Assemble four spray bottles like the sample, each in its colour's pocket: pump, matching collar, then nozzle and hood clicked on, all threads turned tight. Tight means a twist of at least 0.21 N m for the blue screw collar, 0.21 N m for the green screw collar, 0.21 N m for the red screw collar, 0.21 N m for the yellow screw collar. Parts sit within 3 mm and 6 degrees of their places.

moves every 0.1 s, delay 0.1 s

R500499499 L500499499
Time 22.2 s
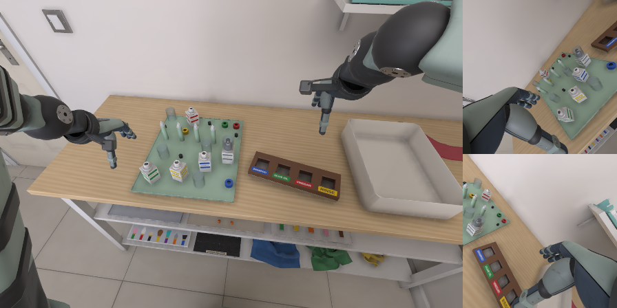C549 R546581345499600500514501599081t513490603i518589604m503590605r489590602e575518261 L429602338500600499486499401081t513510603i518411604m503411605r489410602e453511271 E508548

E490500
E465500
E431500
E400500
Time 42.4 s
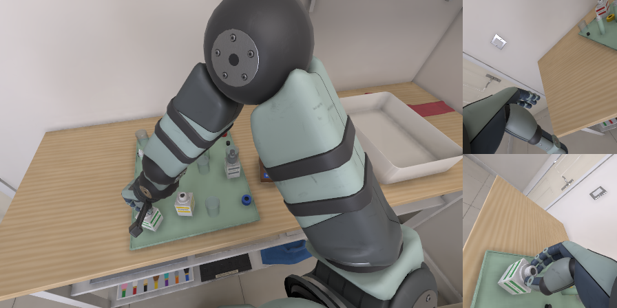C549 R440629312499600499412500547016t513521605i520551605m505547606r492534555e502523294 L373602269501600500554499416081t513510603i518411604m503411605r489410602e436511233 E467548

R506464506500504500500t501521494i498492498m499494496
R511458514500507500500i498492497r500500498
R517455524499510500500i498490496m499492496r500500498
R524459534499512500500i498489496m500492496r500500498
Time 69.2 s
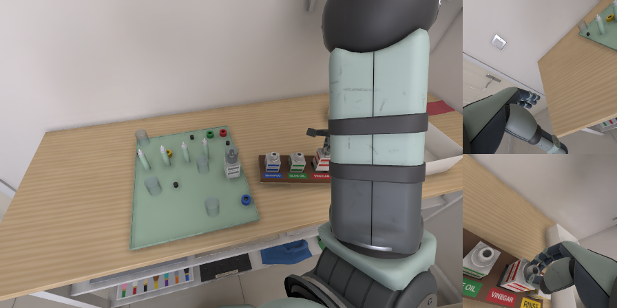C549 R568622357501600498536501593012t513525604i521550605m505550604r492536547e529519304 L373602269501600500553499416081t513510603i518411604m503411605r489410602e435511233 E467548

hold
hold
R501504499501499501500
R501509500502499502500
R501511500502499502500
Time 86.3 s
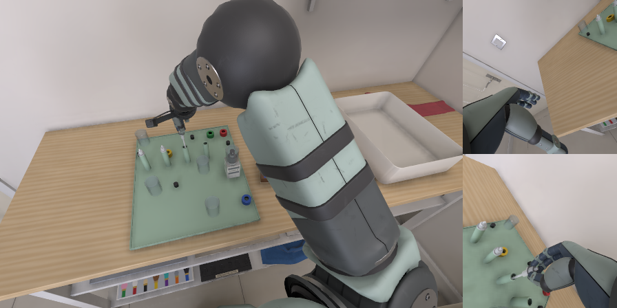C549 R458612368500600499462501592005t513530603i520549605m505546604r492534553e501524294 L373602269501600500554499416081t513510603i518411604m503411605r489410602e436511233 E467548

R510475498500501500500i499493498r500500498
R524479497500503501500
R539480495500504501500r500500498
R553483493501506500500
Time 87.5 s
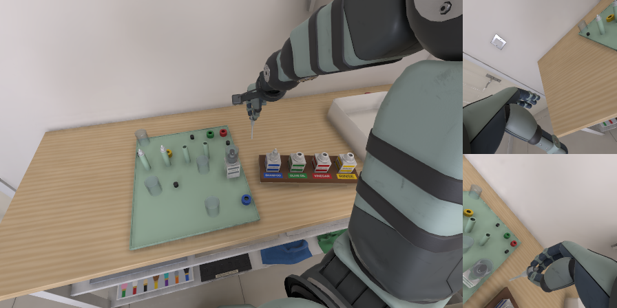C549 R514595362499600502482498598004t512530604i520549605m505545604r492536547e531506278 L373602269501600500553499416081t513510603i518411604m503411605r489410602e435511233 E467548

R560507492501507500500i498491497r500501500e501501504
R555512493501506499500t502513496e498503512
R547515494501505499500t502514495e495506519
R532517496500504500500i498490496m500494497e493507522
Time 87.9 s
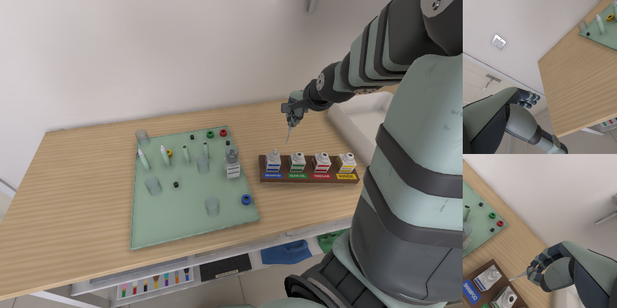C549 R539598359499600504492496600004t513530604i520549605m505545604r492536547e532506279 L373602269501600500553499416081t513510603i518411604m503411605r489410602e435511233 E467548

R517516498500503500500t502515495e493508520
R507509498e495505512
R502503498
hold
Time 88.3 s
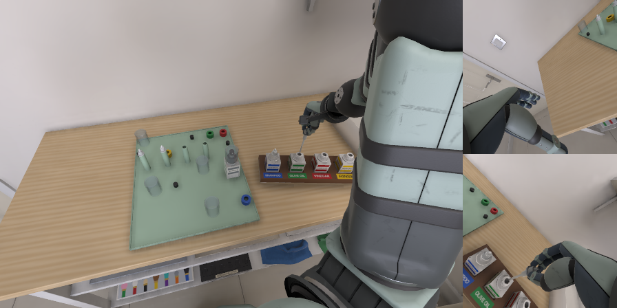C549 R549604358499600504496496600004t513530604i520549605m505545605r492537547e529509286 L373602269501600500554499416081t513510603i518411604m503411605r489410602e435511233 E467548

hold
R500499499
hold
R499499499
R499499499
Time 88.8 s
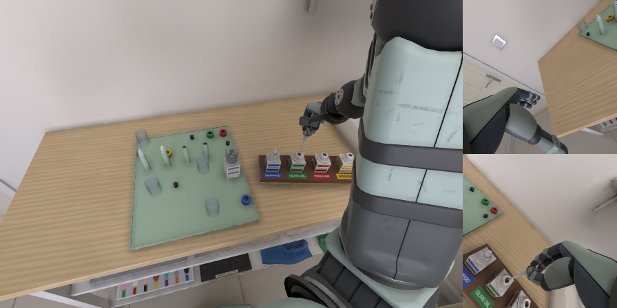C549 R549604358500600504496496600004t513530604i520549605m505545605r492537547e529509286 L373602269501600500554499416081t513510603i518411604m503411605r489410602e435511233 E467548

hold
R500499499
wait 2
R501506499501499500500e494504509
R502514499502499499500e491509517
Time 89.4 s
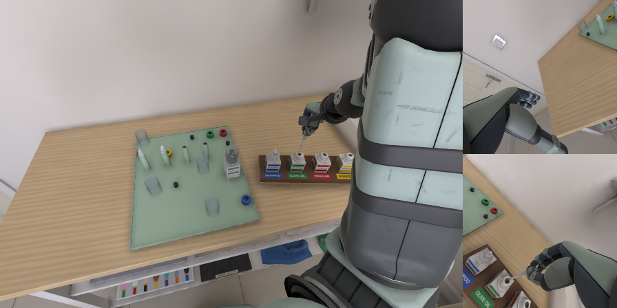C549 R548604358500600504496496600004t513530604i520548605m505545605r492537547e529509286 L373602269501600500553499416081t513510603i518411604m503411605r489410602e435511233 E467548

R501520499e495510520
R501523500e501510521
R500524499
R500523499
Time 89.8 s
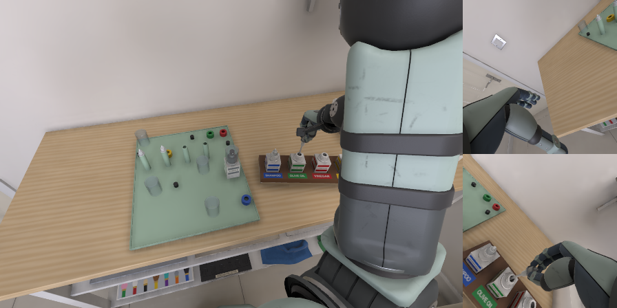C549 R549612358501600505495495600004t513530604i520548605m505545605r492537547e528512294 L373602269501600500553499416081t513510603i518411604m503411605r489410602e435511233 E467548

R500519499
R500514499
R500511499
R500510499
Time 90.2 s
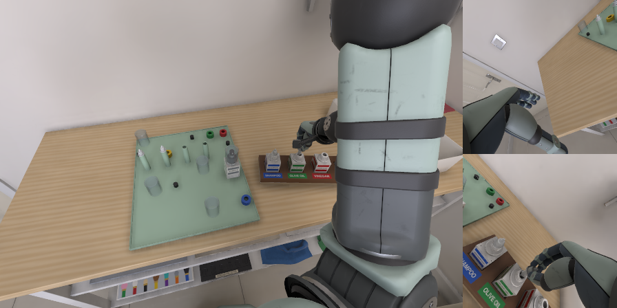C549 R549621358500600505495495600004t513530604i520548605m505545605r492537547e529516301 L373602269501600500553499416081t513510603i518411604m503411605r489410602e435511233 E467548

R500510499t502512495m500496498
R500509499t501510497i498492497m500497499
R500505499
hold
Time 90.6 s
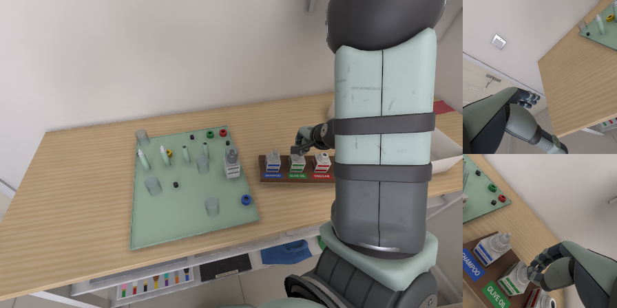C549 R549625358500600505495495600004t513530604i520548605m505545605r492537547e530519305 L373602269501600500554499416081t513510603i518411604m503411605r489410602e435511233 E467548

Rt502512496i498491497
Rt502514495m500495498
Rt502511496i499492497m500496498
Rt500504499i500498499m500499499
Rt500499500i500501500m500501500
R500501499500501500500
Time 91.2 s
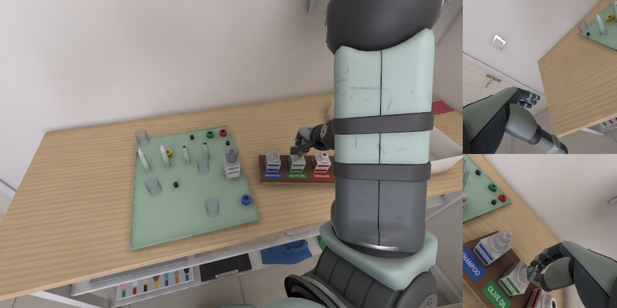C549 R549626358500600506495494600005t513529604i520549605m505545605r492537547e530519305 L373602269501600500553499416081t513510603i518411604m503411605r489410602e435511233 E467548

Rt500499500i499501500m500501500
Rt500499500i500501500m500502500
R500498499t500497500i500503500m500504500
R500490499500499500500t500493500i500507500m500511501r500499502
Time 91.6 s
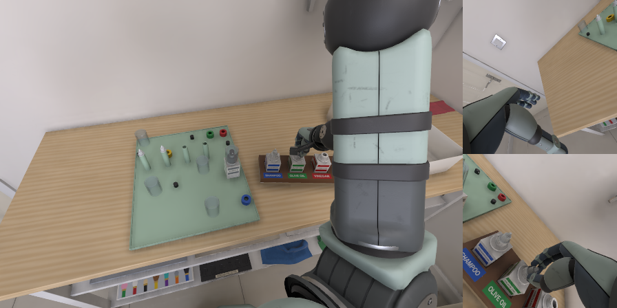C549 R549626358501600505496495600009t512527604i520550605m505547605r492537547e530519305 L373602269501600500553499416081t513510603i518411604m503411605r489410602e435511233 E467548

R497481499t500492500i500507500m500511500r500498505
R481477500500498500500t500496500m500508500r500498505
R463479501500496500500m500503500r500498505
R447485502499495500500r500499504
